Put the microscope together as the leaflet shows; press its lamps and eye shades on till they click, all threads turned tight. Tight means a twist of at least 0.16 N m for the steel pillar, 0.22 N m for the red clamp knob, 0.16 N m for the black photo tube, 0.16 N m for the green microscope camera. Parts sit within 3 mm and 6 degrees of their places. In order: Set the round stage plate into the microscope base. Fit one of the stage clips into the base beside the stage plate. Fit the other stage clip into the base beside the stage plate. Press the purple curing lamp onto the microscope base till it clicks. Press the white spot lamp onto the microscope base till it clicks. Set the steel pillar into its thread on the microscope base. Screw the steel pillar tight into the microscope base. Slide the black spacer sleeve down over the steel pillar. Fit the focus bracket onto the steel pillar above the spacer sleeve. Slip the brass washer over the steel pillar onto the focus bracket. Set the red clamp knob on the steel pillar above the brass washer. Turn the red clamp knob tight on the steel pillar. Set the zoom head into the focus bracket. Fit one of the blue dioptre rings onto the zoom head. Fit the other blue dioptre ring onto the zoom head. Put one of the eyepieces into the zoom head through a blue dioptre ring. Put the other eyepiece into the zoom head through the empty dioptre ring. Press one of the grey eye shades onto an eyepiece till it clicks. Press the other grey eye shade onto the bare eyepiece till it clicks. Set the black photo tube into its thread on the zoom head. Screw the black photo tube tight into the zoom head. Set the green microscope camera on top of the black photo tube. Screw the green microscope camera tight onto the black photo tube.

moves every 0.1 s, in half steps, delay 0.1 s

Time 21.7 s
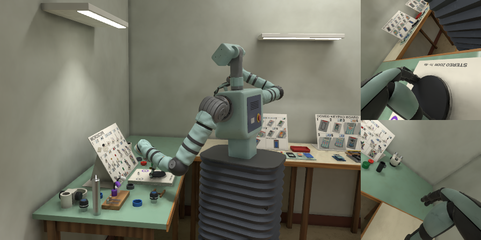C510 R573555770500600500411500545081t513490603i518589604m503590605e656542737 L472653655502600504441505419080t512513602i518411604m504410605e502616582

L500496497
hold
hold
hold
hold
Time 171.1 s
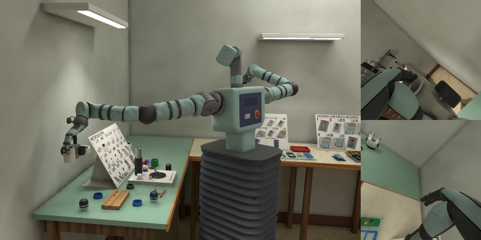C510 R607549796499600501422499563081t513490603i518589604m503590605e682534745 L386592564497599483511517598080t514509603i518409603m503414606e465555589

R503464503e500466506 L503458503500500500500i497536503m503526498e500466511
R503462503500500500500e499466507 L504456500e501466513
R503468501e502464504 L504462500e499466513
R504478500e503470501 L503470501500500500500e499472513
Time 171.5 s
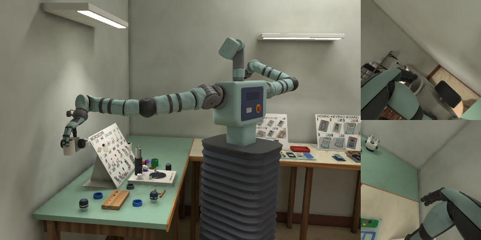C510 R606542796500600501422499563081t513490603i518589604m503590605e682526746 L386585564497598483511517598080t514509603i518409603m503414606e465547592

R504488500e499488503 L503480503e500488511
R503496501500500500500e498502505 Lt496473501
hold
hold
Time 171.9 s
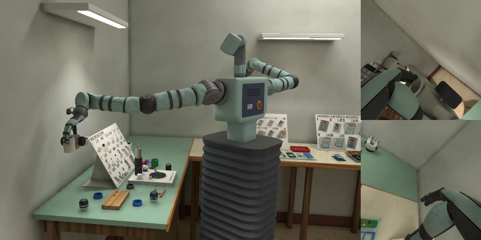C510 R606541796500600501422500563081t513490603i518589604m503590605e682525746 L386584565498598482511518598080t514510603i518411604m503416607e465546594

hold
hold
B500497500
L504490500 B498486501
